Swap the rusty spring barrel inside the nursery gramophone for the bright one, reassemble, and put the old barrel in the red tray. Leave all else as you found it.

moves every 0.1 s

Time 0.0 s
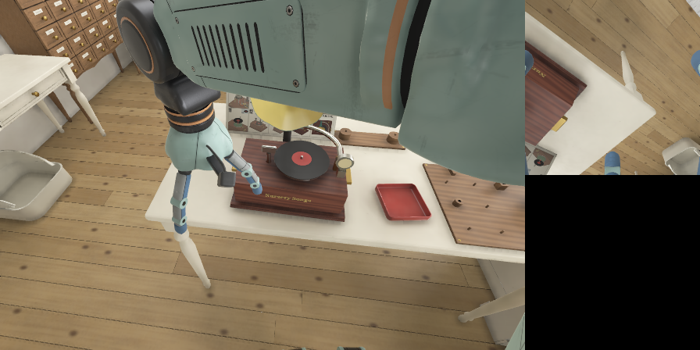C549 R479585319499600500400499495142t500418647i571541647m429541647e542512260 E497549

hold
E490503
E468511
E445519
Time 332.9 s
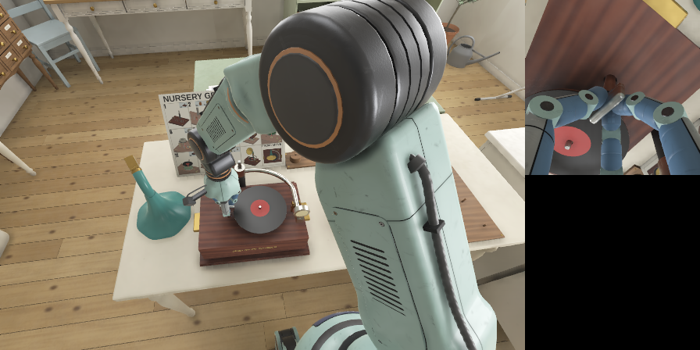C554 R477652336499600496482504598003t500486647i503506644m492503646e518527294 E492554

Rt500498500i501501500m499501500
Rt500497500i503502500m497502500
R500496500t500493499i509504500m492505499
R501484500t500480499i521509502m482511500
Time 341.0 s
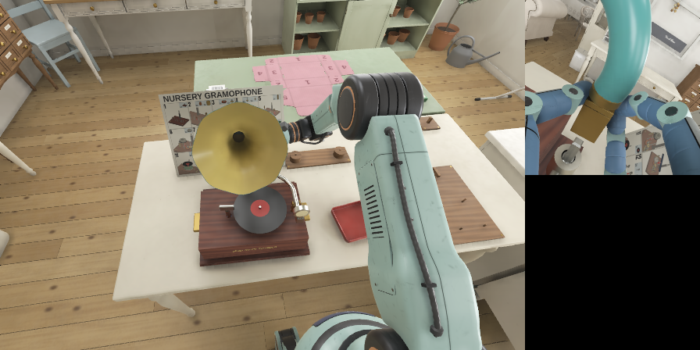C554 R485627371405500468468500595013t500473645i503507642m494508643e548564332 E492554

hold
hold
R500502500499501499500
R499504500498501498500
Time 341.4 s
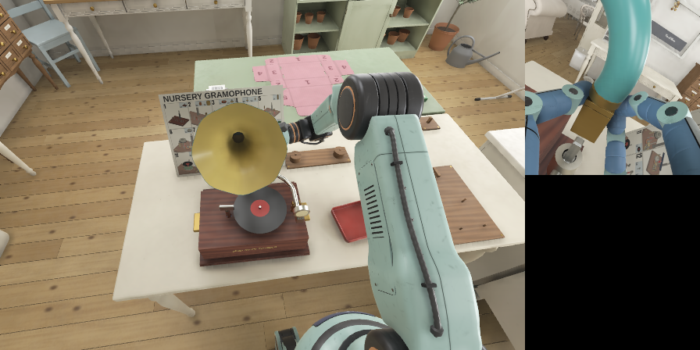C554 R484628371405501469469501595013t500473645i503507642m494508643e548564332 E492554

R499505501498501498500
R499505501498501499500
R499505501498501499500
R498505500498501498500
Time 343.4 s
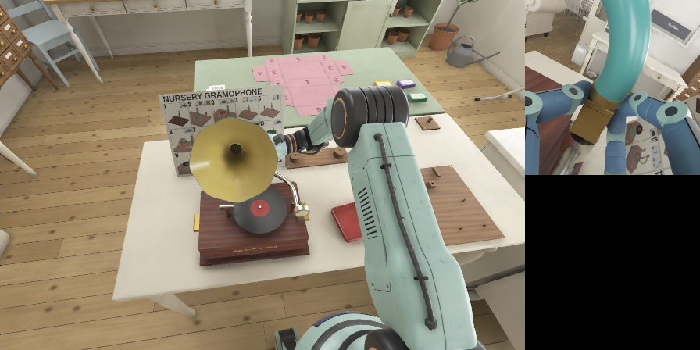C554 R484640371404503471471505596013t500473645i503507642m494507643e547571335 E492554

R499505500
R499504500
hold
R500500500
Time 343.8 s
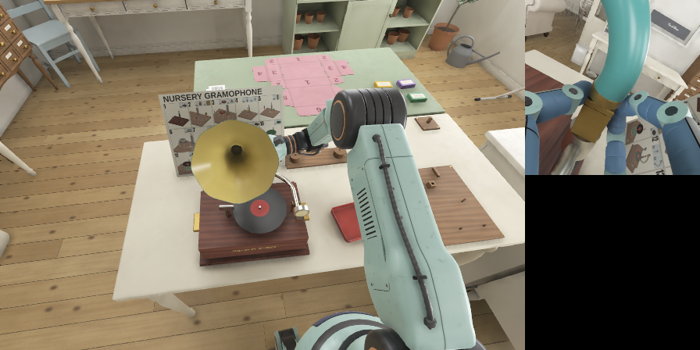C554 R483641372404502471471505596013t500473645i503507642m495507643e547573335 E492554

hold
R499500500
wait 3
Rt500528486i475482476m526482476
Rt500507498i493495496m507495496
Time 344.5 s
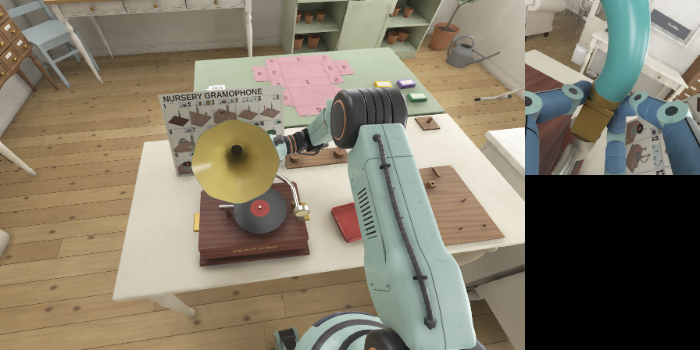C554 R484641372404503471471505596013t500473646i503507642m494508643e547572335 E492554

Rt500499500i501500500m499500500
R501500500t500497500i502501500m498501500
R511499503t500495499i508504500m493504500
R524499507t500480500i526512503m476511502
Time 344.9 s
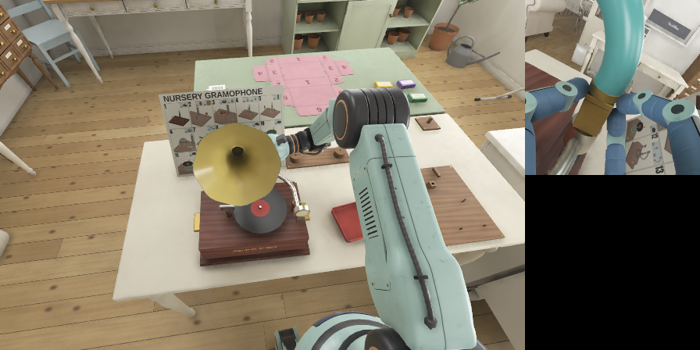C554 R487641373404503471471506596025t500467646i509510643m489511644e549572335 E492554

R536499510500500499500t500466499i541519503m467516503
R543499509501500498500t500474500i532515503m471514502
R550501502502501494500t500493500m482508501
R555504494503501489500t500507501
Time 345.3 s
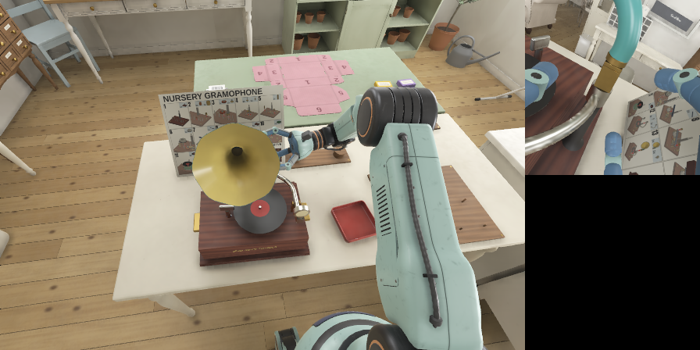C554 R507642375404510472473506596090t500441646i543526647m458525647e559572335 E492554

R559505489503500485500t500509501m496501500
R559506487503500483500t500505500i501500500
R560507485504501481500
R559507484505501480500
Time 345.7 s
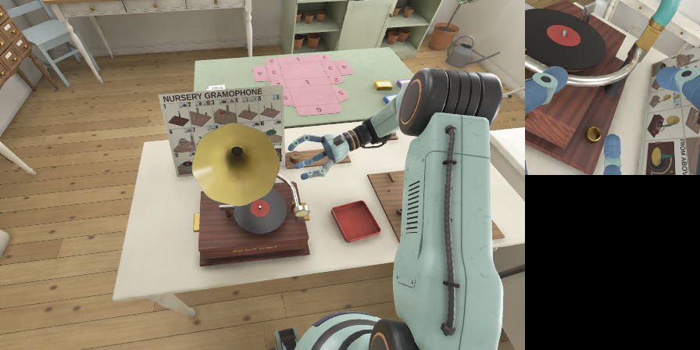C554 R533645369410535475476507597088t500448647i544526647m455526647e572561329 E492554

R558507484505500479500
R558508484505500477500
R558508484505501477500
R558508484505501477500
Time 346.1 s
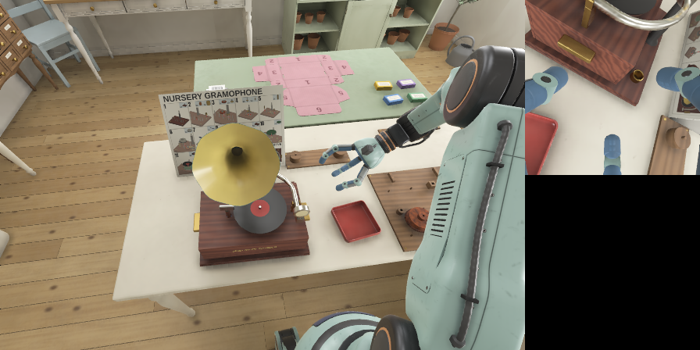C554 R559649362425564481481506598088t500448647i544526647m455526647e580549320 E492554

R557509483505501476500
R558509483505501476500
R558509483505501476500
R558511483505501476500
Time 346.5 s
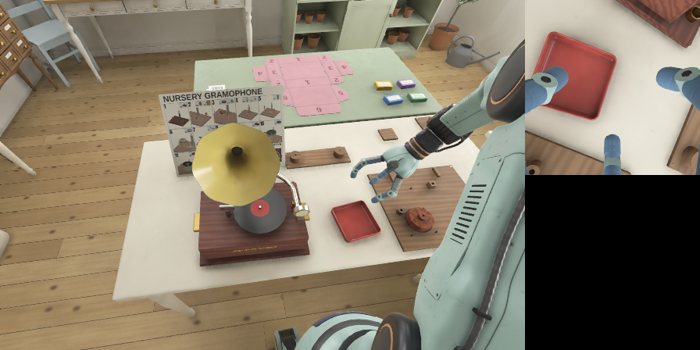C554 R582654356447584488485505599088t500448647i544526647m455526647e584539311 E492554

R556511484504501477500
R555511484504501478500
R556513484504500480500
R556514483504500481500
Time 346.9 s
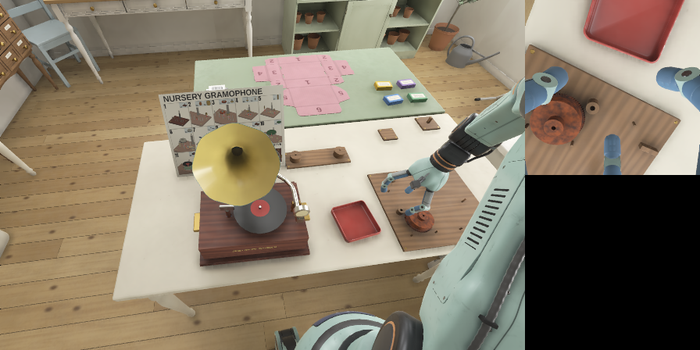C554 R611660348479598495488503599088t500448647i544526647m455526647e588535305 E492554

R555516484504501482500
R549516486504501484500
R537517489502501488500
R524515493501500492500
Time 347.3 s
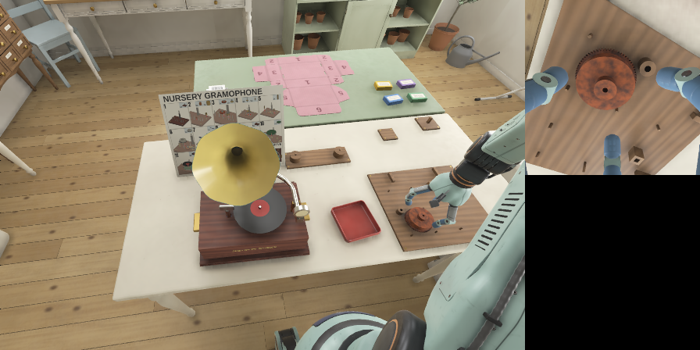C554 R629666343497600499489500599088t500448647i544526647m455526647e594536303 E492554

R512509497
hold
hold
hold
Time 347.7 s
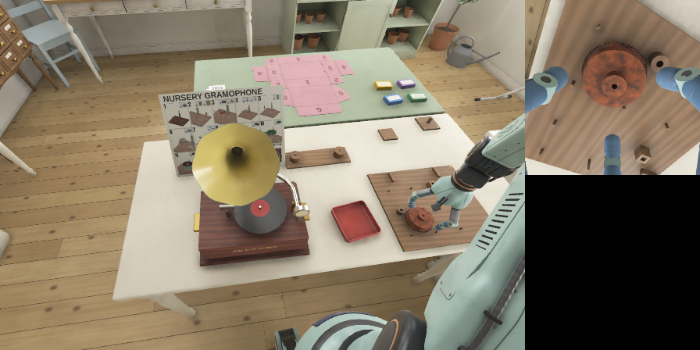C554 R632668342500600500489500599088t500448647i544526647m455526647e595537304 E492554

hold
R500508501
R500516501
R500522502501500500500
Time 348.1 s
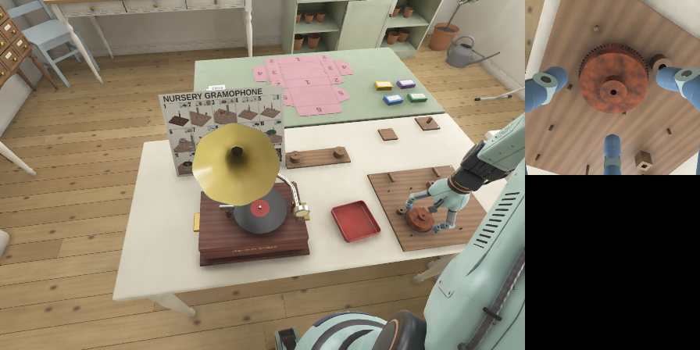C554 R632672342500600500489500599088t500448647i544526647m455526647e596540305 E492554

R500524501
R500521500
R500515500
R500509500
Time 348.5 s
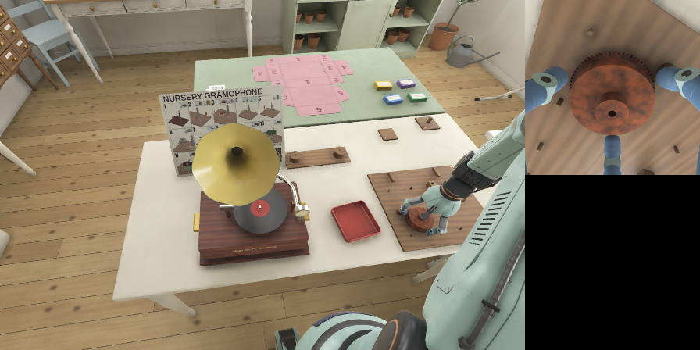C554 R632681343500600500489500599088t500448647i544526647m455526647e599545308 E492554

hold
hold
Rt500506500i495497500m505497500
Rt500512500i490494500m510494500
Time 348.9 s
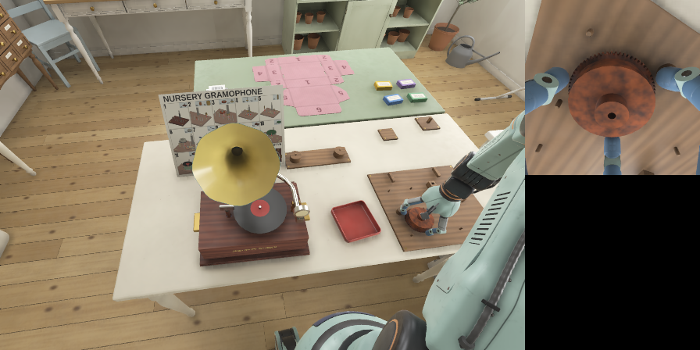C554 R632681343500600501489499599084t500451647i544526646m457525647e599546309 E492554

Rt500512500m510494500
Rt500511500i501501500m510494500
Rt500504499i495497499m506497499
Rt500512497i483490496m516490495
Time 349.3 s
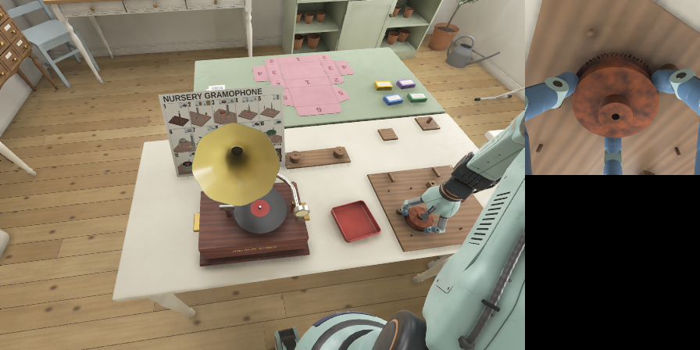C554 R632681343500600500489500599072t500458647i540524646m463522647e599546309 E492554

Rt500519494i470482490m526484490
Rt500520494m527484490
R500498500m526486490
R500488500i472485491
R498477500500499500500
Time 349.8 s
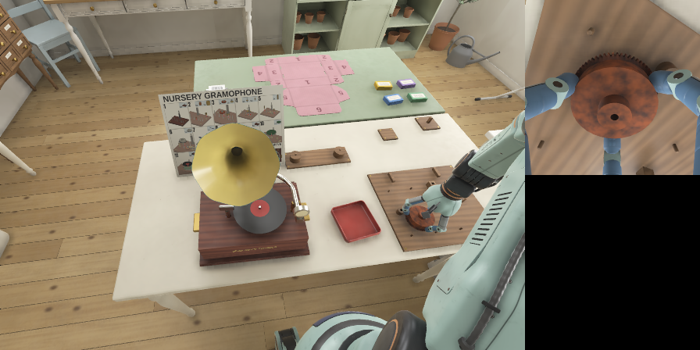C554 R632678343500600500489500599069t500459646i538522646m464521646e598545308 E492554

R487470500500493500500
R472469499500485500500
R455475499500475500500
R442483500500467500500
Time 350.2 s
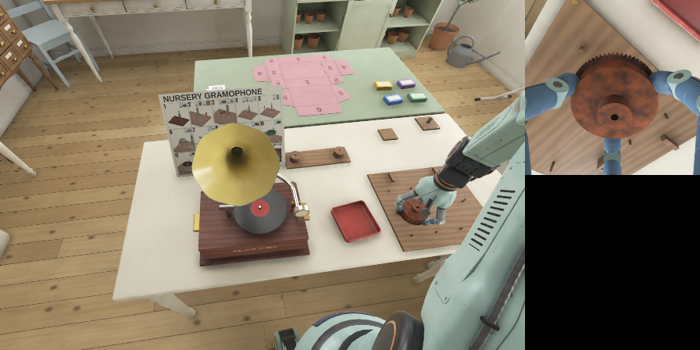C554 R617667342501600501461500592069t500459646i538522646m464521646e589534304 E492554

R437491500499462500500
R437496499499461500500m527487491
R439501499500463501500
R443505499500468501500
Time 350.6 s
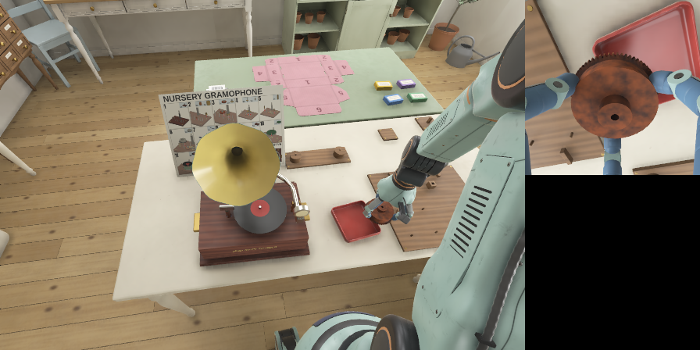C554 R590667342501600501418500557069t500459646i538522646m464521646e574528304 E492554

R458510500499477501500
R473513500499486501500
R488509500500494501500
hold
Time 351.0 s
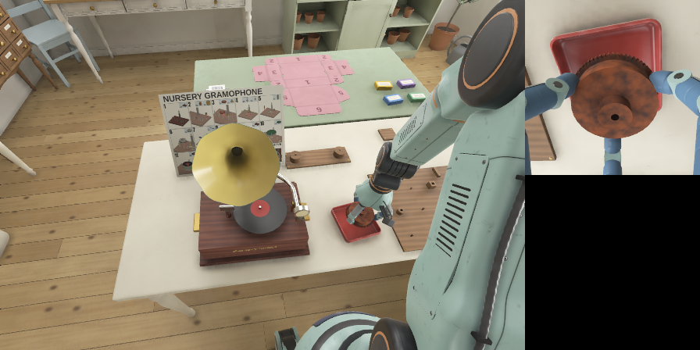C554 R580671342501600500409500541069t500459646i538522646m464521646e567530307 E492554

hold
hold
R500502500
R501504500
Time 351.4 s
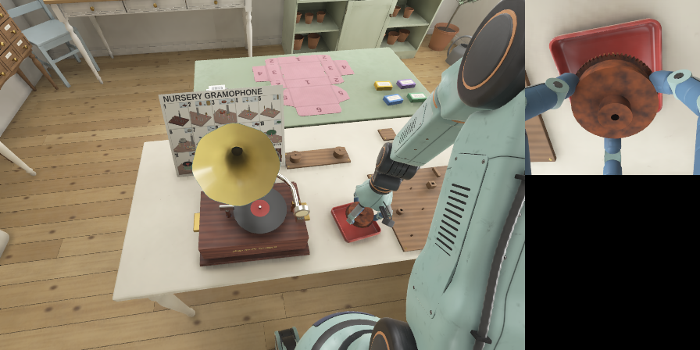C554 R580672342500600500409500541069t500459646i538522646m464521646e568530308 E492554

R501505501
R501504501
R500504500
R500505500
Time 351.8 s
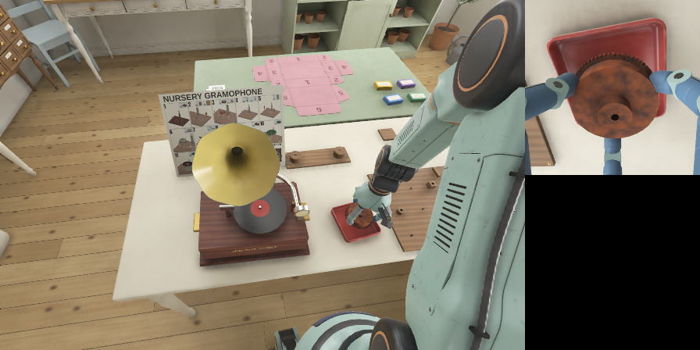C554 R580674342500600500409500541069t500459646i538522646m464521646e568532309 E492554

R500505500
R500504501
R501504501500500501500i471486491m527487491
R501505500
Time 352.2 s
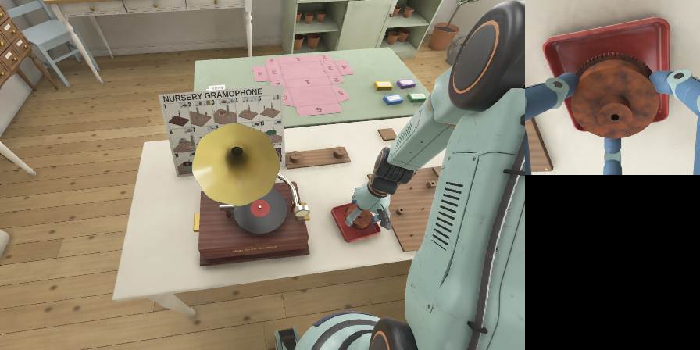C554 R580677342499600500409499541069t500459646i538522646m464521646e569534311 E492554

R500505500
R500504500
R500504500
R500504501i471485490m528488490
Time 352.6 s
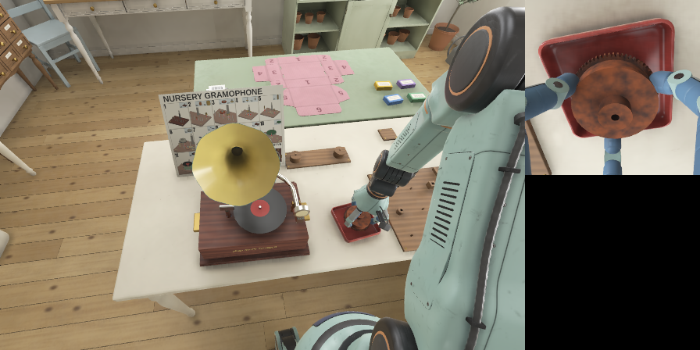C554 R580679343499600500409499541069t500459646i538522646m464521646e570535313 E492554

R500505501
R501505500
R500504500
R500504500
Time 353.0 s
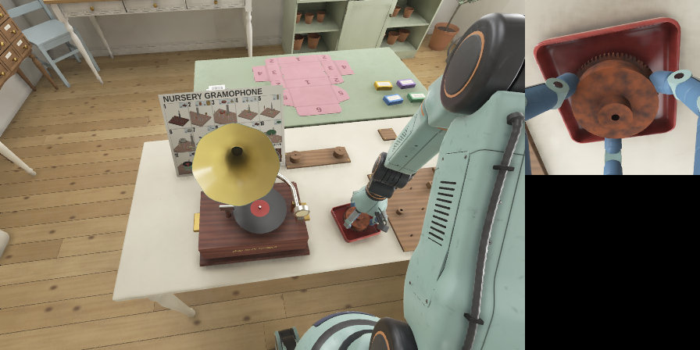C554 R580682343499600500409499541069t500459646i538522646m464522646e570537315 E492554

R500504500
R500504499
R500503499i471486491
R500499500
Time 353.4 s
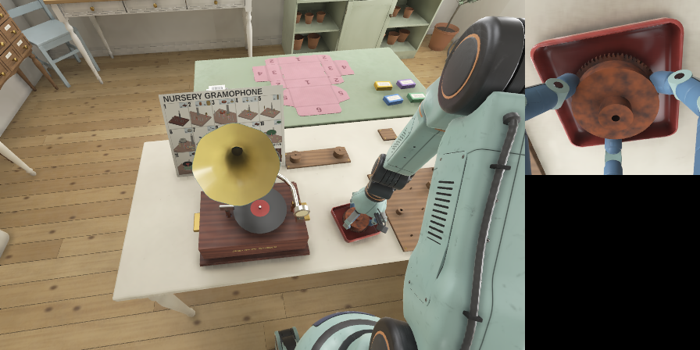C554 R581683343499600500409499541069t500460646i538523646m464522646e571538316 E492554

hold
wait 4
R500500499t500512497i480490495m519491495
Rt500503499i495498499m505498499
R500500500499500500500t500498500i501501500m499501500
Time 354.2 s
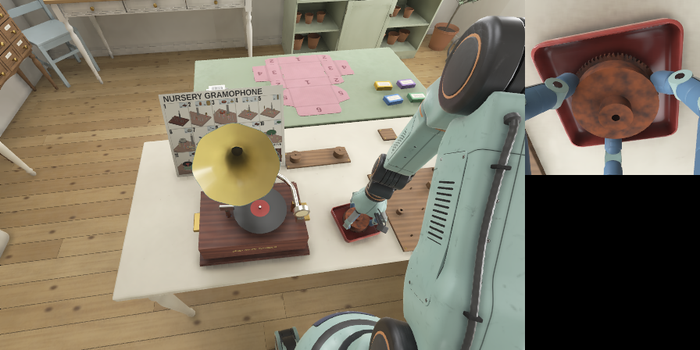C554 R581683343499600500409499541071t500459646i539523646m463522646e570538315 E492554

R500498500t500497500i503502500m497502500
R500488500t500493500i505503500m494503500
R500476500t500490500i508504500m492504500
R502465498t500492501i504502500m494503500
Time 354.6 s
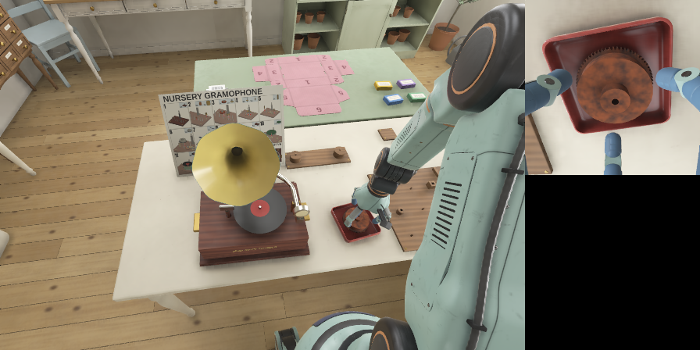C554 R581675343499600499409500541086t500450646i545527646m457526647e569534312 E492554

R504458495t500496501i501500500m497501500
R509451490
R514448484
R517449481
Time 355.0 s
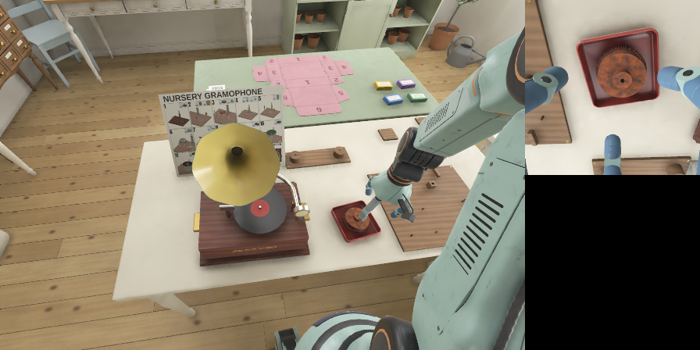C554 R585654337499600500409499541088t500448647i545526646m455526646e567521296 E492554

R519450479
R519454479
R518458479
R516472481
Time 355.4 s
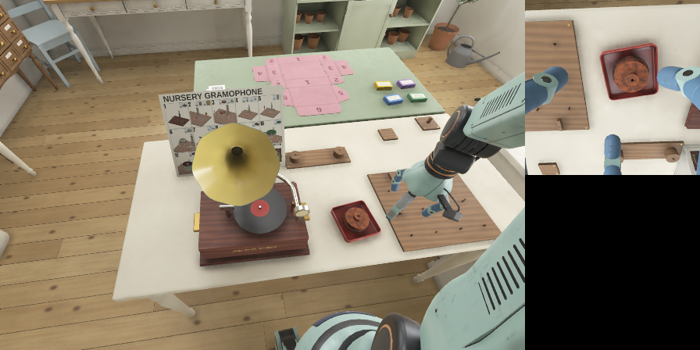C554 R593635328499600500409499541088t500448647i545526646m455526646e564511277 E492554

R513486485
R508495492
hold
R500500501
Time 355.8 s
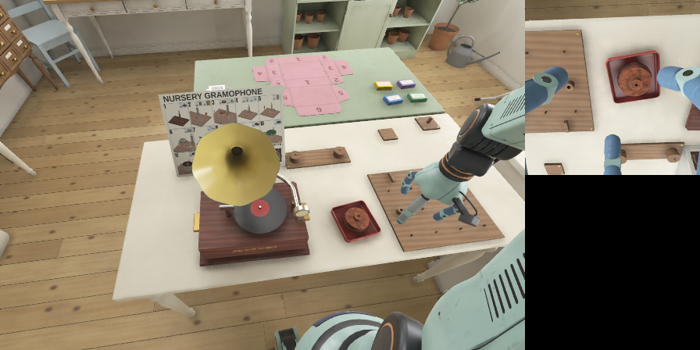C554 R596633325499600499409499541088t500448647i545526646m455526646e563509273 E492554

hold
hold
hold
R500500500
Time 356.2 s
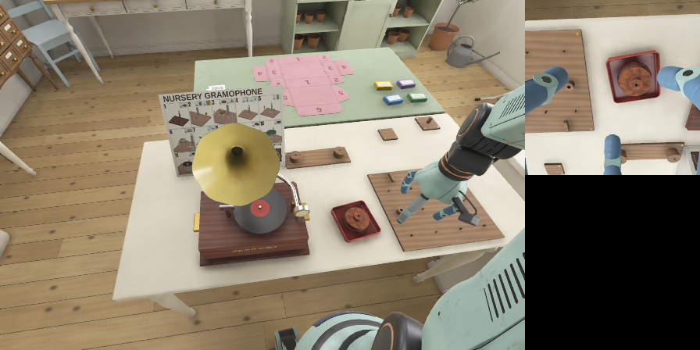C554 R596633325499600499409500541088t500448647i545526646m455526646e563509273 E492554

hold
hold
hold
hold
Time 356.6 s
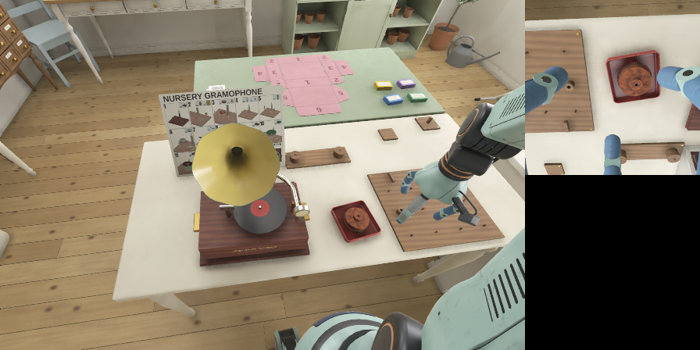C554 R596633325499600499409500541088t500448647i545526646m455526646e563509273 E492554

done
